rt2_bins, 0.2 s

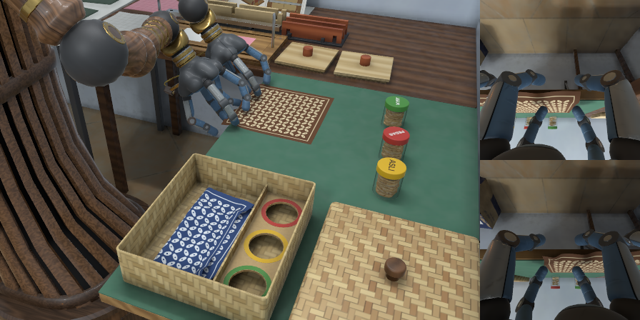R 488 163 0, 62 -3 -79, 59 68 44, 85, tips 0 -52 179, 52 0 179, 0 52 179, -52 0 179. L 498 331 -1, 62 -3 -78, -51 74 -43, 85, tips 0 52 179, 52 0 179, 0 -52 179, -52 0 179. Base. Camera 857 -828 648, -26 76 -60, 95 32 0

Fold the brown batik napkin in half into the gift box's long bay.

0 143 127 127 128 124 128 147 128 130 128 127 128 128 128 127 128 130 128 128 143 127 126 128 125 128 146 128 128 128 127 128 128 128 129 128 130 128 128 128 128 128
